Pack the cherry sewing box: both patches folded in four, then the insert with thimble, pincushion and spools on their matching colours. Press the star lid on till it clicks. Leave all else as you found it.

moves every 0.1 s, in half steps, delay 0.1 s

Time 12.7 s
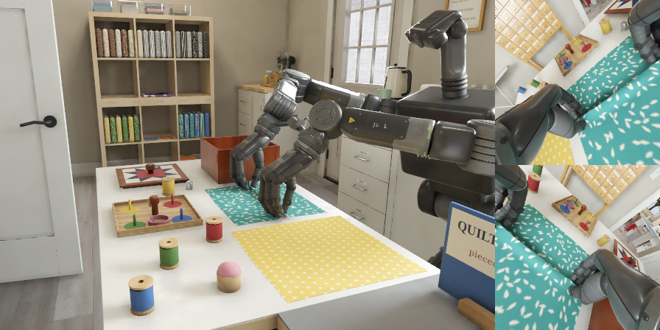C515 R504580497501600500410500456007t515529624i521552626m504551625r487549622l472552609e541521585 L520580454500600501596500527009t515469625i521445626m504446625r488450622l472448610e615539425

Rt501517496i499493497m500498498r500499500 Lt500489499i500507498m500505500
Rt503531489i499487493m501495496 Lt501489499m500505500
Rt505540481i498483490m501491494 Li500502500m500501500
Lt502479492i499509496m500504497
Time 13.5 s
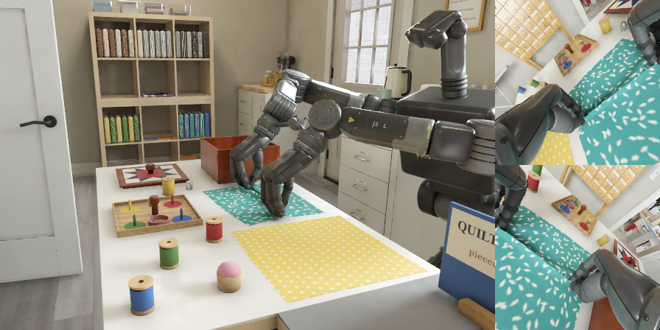C515 R503580497500600500410500456000t516538623i521548625m507546624r487547621l472549609e541521585 L520580454500600501596499527000t514463626i521451625m505452625r488453622l472451609e615539425

Ri497479489
R503498502 L504502498
R508480503t504534482m498491495e503486502 L508484498
R509462504e508480506 L510466499
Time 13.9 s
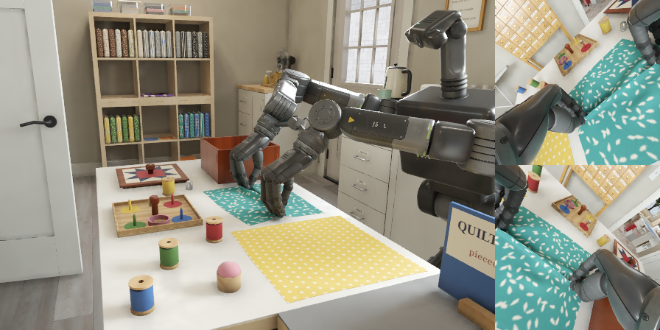C515 R504580497500600500410500456000t516538623i521549625m507547624r488547621l472549609e541521585 L520580454500600501596499527000t514462625i522451625m505452625r488453622l472451609e615539425

R513448506i497478489m499490495e509476504 L513450502
R511458505t505534482i497476488 L512458503
R508480503 L508482503
Rm500490494 L503494499
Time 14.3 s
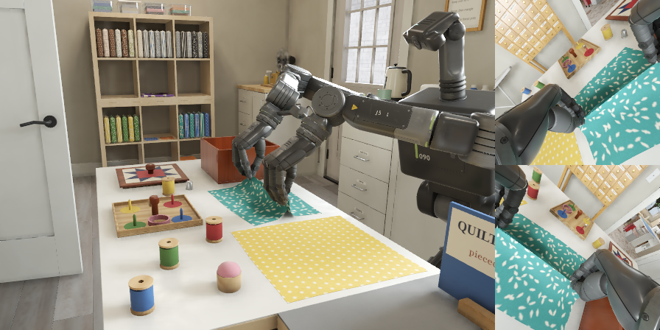C515 R505572498500600500410500457000t516540623i522549625m505546625r487547621l472549609e543517587 L522573454500600500596500528000t514462625i522451625m505452625r488453622l472451609e616535424

hold
hold
R512462503 L512462501
R520426506 L521426504499502502500e509460501
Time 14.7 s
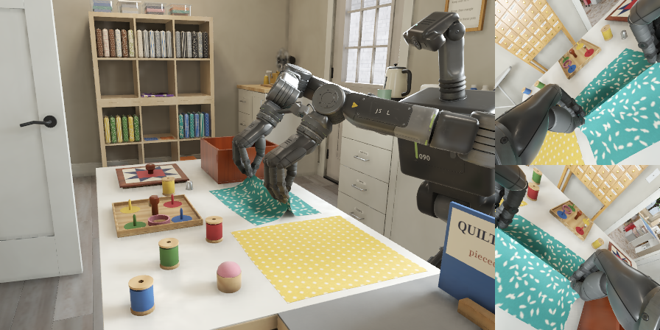C515 R505572498500600500410500456000t516540623i522549625m504546625r487547621l472549609e543516587 L522572454501600500596499528000t514462625i522451625m505452625r488453622l472451609e616535424

R527406511499498502500 L529406510
R533414512 L535414512
R550440519503498499500 L551438517
R568462524 L568462521
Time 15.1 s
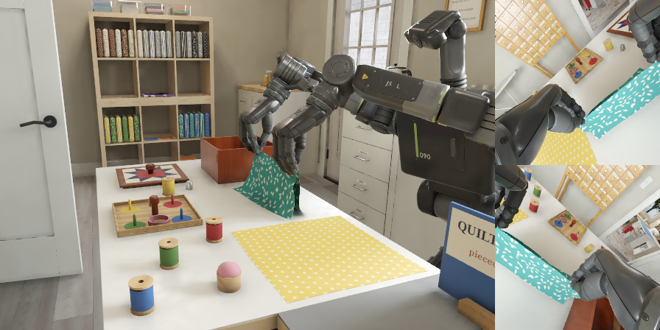C515 R510555500500600499410499456000t516540623i522549625m504546625r487547621l472549609e546510590 L527555456499600500596501527000t514462625i522451625m505452625r488453622l472451609e618526424

R581484530e518484534 L580484527e536488471
R587496532500500500500e517486536 L588498530e536490468
R589504533e515492532 L590506531e536496471
R587508532e513496528 L587510532
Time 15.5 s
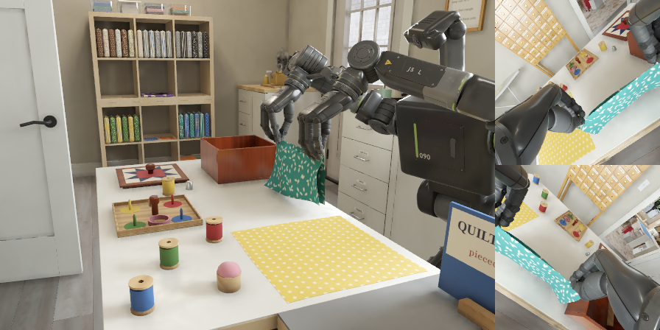C515 R526550506500600500411500455000t516541623i522549625m503546625r487547621l472549609e550506597 L543550462499600500596501527000t514462625i522451625m505452625r488453622l472451609e626522419

R581520530e509500523 L584520529
R570536528e503506517 L573536524
R528552512e494514506 L532552509
R483562493 L486562493
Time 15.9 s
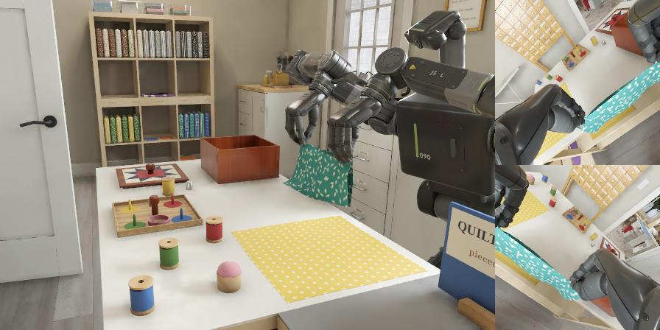C515 R543555512499600500411499455000t516541623i522549625m503546625r487547621l472549609e552506602 L559555468499600499596501527000t514462625i522451625m505452625r488453622l472451609e632523414

R445554478 L445554478
R425536472 L423536471
R419524470e482518473 L419524470
R417522469e482516469 L418524467
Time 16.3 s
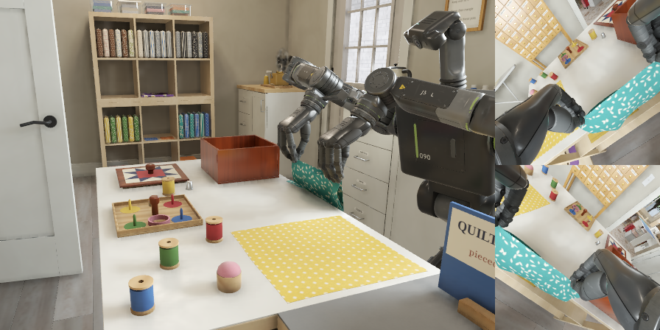C515 R534565509500600500411501455000t516541623i522550625m503546625r488547621l472549609e548511599 L551565465500600500596500527000t514462625i522451625m505452625r488453622l472451609e628530414

R417524469e482518466 L418524467
R417528469e482518462 L418528467
R417530469 L418528467
R417528469 L418530467
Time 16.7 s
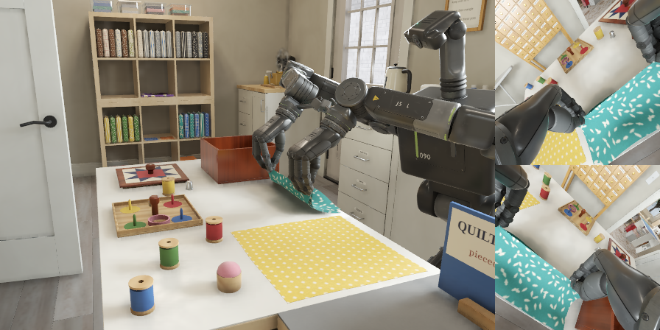C515 R516570502501600501411501455000t516541623i522550625m503546625r488547621l472549609e545514592 L533570458501600500596499527000t514462625i522451625m505452625r488453622l472451609e621533419

R422524469 L422526469e461516541
R430522472 L430522472e461512544
R441516477 L442516476e467510543
R453510483 L454512479
